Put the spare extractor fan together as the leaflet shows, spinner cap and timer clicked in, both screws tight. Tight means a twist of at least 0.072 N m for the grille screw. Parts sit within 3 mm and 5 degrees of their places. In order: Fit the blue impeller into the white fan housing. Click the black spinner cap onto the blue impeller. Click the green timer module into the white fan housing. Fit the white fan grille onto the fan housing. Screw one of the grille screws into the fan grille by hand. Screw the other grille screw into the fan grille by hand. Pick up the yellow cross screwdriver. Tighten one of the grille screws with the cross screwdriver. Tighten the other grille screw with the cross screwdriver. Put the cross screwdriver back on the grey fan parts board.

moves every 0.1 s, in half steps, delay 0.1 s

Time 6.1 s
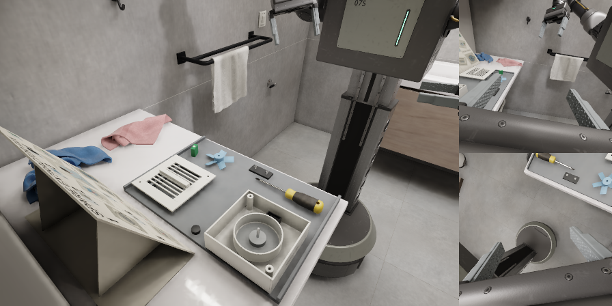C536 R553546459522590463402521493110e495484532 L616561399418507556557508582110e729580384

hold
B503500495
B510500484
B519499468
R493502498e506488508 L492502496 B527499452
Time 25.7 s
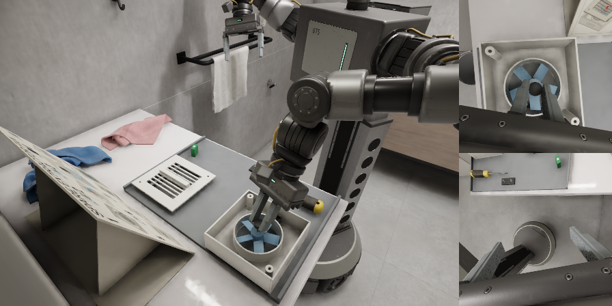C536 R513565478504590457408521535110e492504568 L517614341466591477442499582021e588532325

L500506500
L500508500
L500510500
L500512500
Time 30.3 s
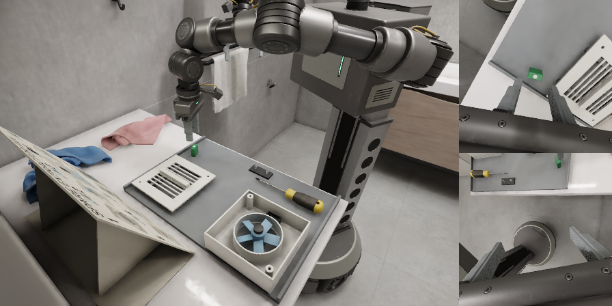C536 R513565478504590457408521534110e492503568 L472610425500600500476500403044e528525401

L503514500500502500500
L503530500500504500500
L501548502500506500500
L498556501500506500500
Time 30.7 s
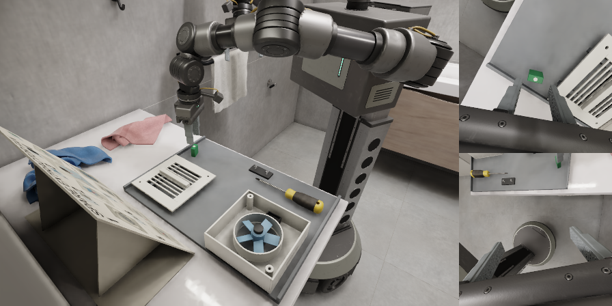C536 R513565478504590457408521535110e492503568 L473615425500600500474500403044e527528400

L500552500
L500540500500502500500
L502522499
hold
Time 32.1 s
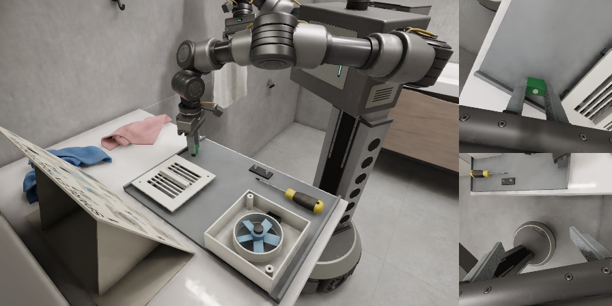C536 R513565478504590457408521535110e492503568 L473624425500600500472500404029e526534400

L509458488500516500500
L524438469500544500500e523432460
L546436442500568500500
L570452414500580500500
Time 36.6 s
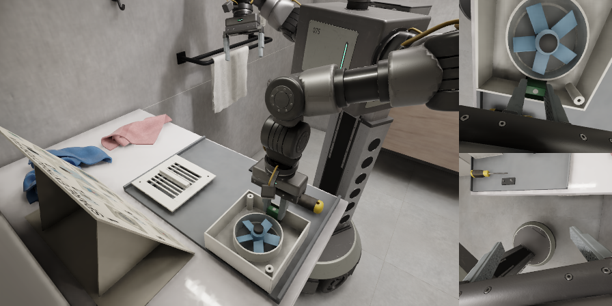C536 R514565478504590457408520534110e492503568 L528620355500600499421500561029e578525331

hold
L500502500
hold
hold
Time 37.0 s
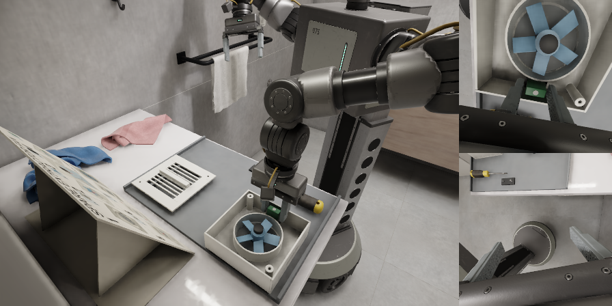C536 R513565478504590457408521535110e492503568 L528621355500600500421500561039e578526331

hold
L500498500
L500486500
L498470501498504501500
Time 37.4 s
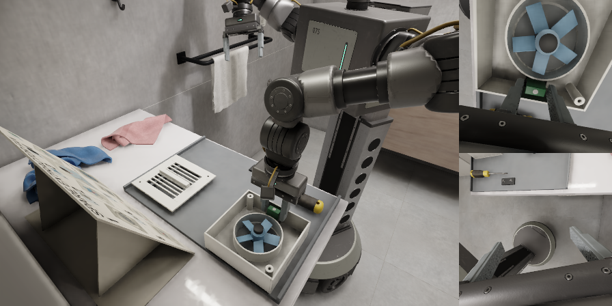C536 R513565478504590457408521535110e492503568 L528621355500600500421500561039e578525331

L488446507495522506500
L469430516490544510493
L434436532488566514500
L402458547488578517500
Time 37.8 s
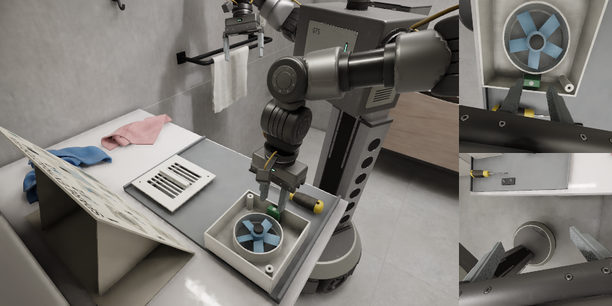C536 R514565478504590457408520535110e492503568 L524609357495600496435500576039e577518334

L384480556487580520500e435482547
L376492559491578522500e438492544
L378496558495576524500
L380496556498576524500
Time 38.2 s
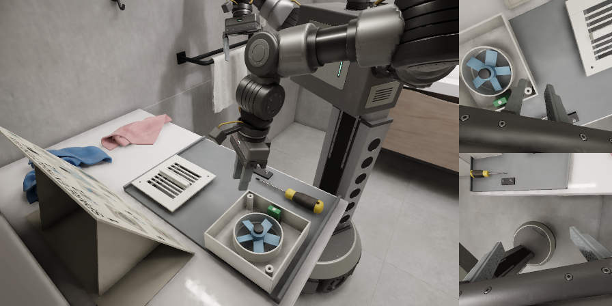C536 R513566478504590457408521535110e492503568 L502605368480598496483501599032e564516343

L380498556501576524500
L381502558505576524500
L392510552507570522500
L410518543507562520500
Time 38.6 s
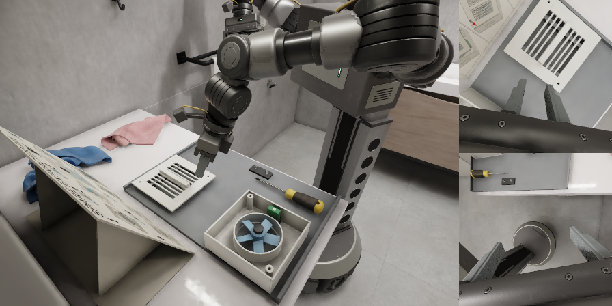C536 R513565478504590457408520535110e492503568 L478605380467594512535501594032e554521349

L442524529508546514500
L468524517507530510500
L489516506504514505500
hold
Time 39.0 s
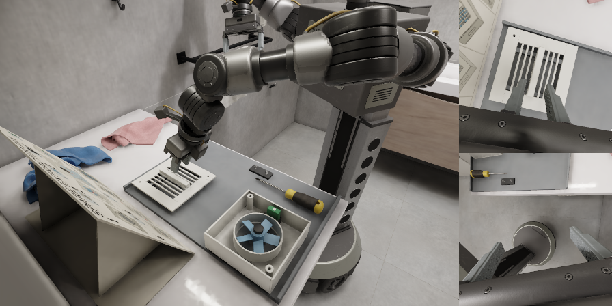C536 R513565478504590457408521535110e492503568 L467610385465590526560501580032e550527352

hold
hold
hold
L494514505
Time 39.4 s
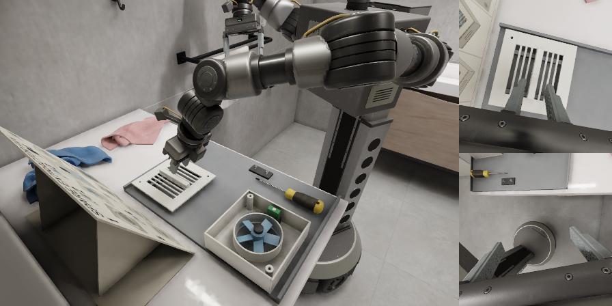C536 R513565478504590457408521534110e492503568 L467610385465590526561501579032e550527351

L487528510
L481544515499500498500
L478550514499500498500
L481548515
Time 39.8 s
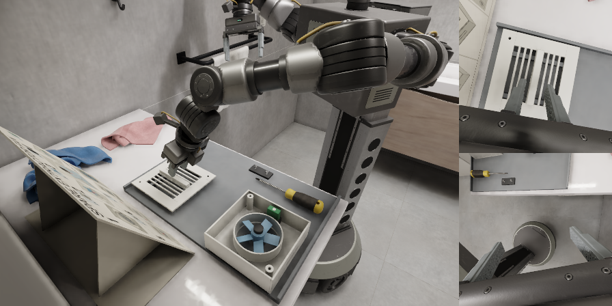C536 R513565478504590457408521535110e492503568 L465616387465590526561501579032e546532355

L487536510e480518520
L494518505500500500500e488504514
L498506501e495500506
Le498502501
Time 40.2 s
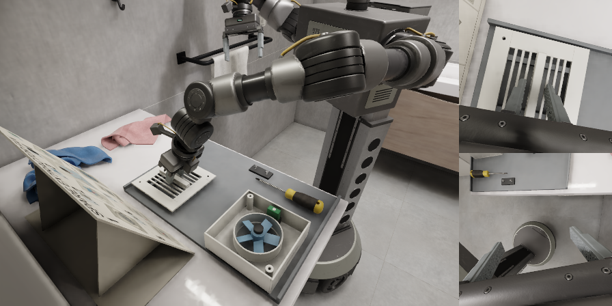C536 R513565478504590457408521535110e492503568 L462622389466590526561501579032e543535358

hold
hold
L500500500500500500468
hold
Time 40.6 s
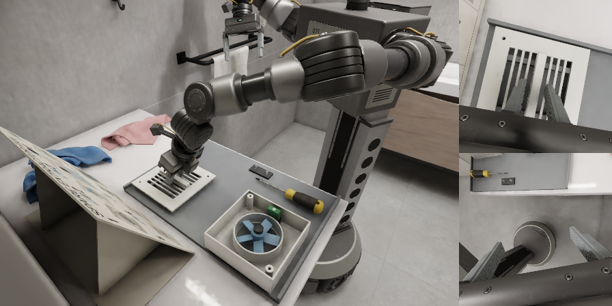C536 R513565478504590457408521535110e492504568 L462622389466590526561501579032e543535358

hold
hold
hold
hold
L501492502
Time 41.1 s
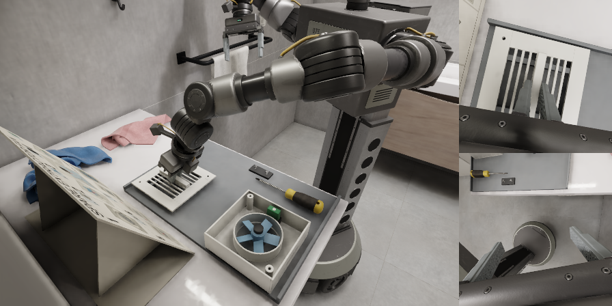C536 R513565478504590457408521535110e492504568 L462622389466590526561501579014e543535358

L501478502
L508456494500486500500
L524438479500462500500
L550436457500440500500
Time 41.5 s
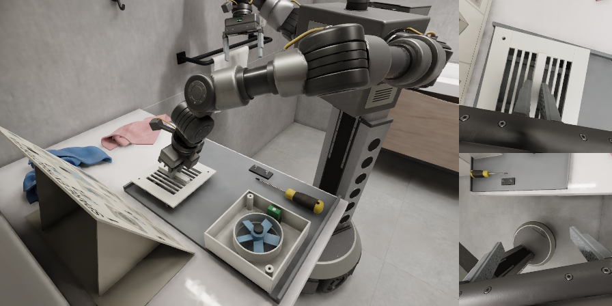C536 R513566478504590457408521534110e492504568 L464615388463590522552501585014e546530355

L578450433500428500500
L598472418502424499500
L607486409502424499500
L607492409500426497500e571478451
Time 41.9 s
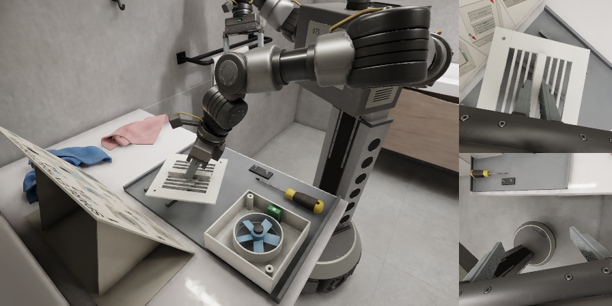C536 R514565478504590457408521534110e492504568 L481608373457590502504500600014e561524342

L607494409499426498500
L608494410499426498500
L608494410499426498500
L602496413500428497500e550486477
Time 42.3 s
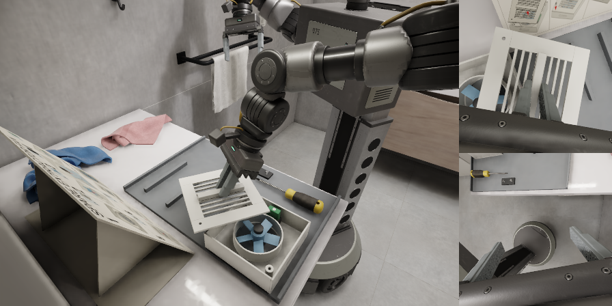C536 R513565478504590457408521534110e492504568 L502606355461590481455500589014e574521334

L594502419500432497500e541486484
L573510437499442498500
L547516462499458498500
L523516480499476498500
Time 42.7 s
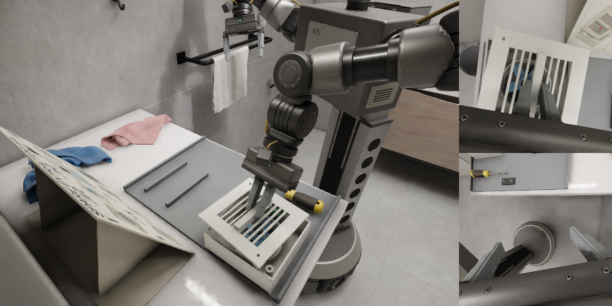C536 R514565478504590457408521535110e492504568 L517608342472590468424499565014e580520331

hold
hold
hold
hold
L501502502
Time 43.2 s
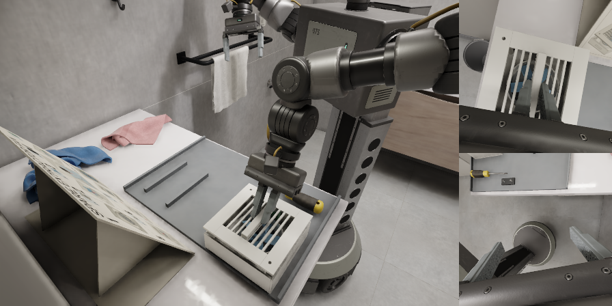C536 R513565478504590457408521535110e493504568 L518609341474590466421500562014e579520332

L501504502501498502500
L501506502
L500506500501500502500
L502506499
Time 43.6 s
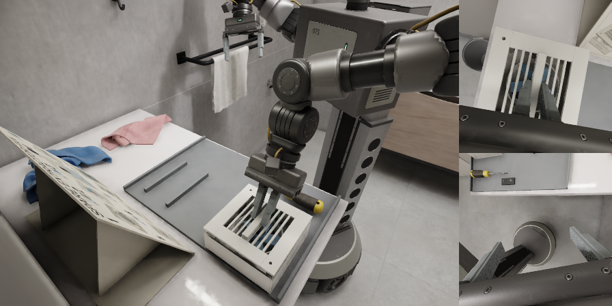C536 R513565478504590457408521535110e493504568 L518610341473590467421499561014e579521331

L502508499
L500508500
L500508500
L500508500
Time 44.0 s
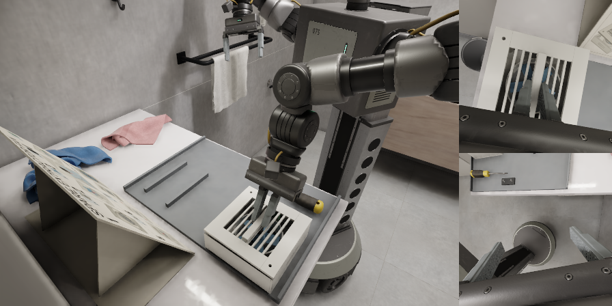C536 R513565478504590457408521535110e493504568 L518612341473590467421499562014e579522331

L501508502
L501508502
L500510500
hold
